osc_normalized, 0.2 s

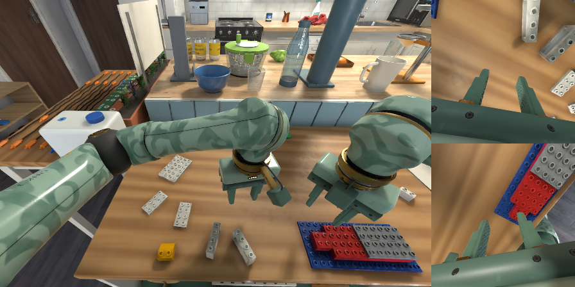R 424 -182 91, 0 0 -100, -62 -78 0, 45. L 440 -11 68, 0 0 -100, -34 94 0, 46. Base. Head 10 42. Camera 215 15 435, 73 13 -67, 17 -98 0

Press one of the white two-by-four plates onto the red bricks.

[0.000, 0.002, 0.000, 0.000, 0.000, 0.000, 0.17, 0.001, 0.002, 0.001, 0.000, 0.000, 0.000, 0.17, -0.081, 0.230, 0.150, 0.000, 0.000]
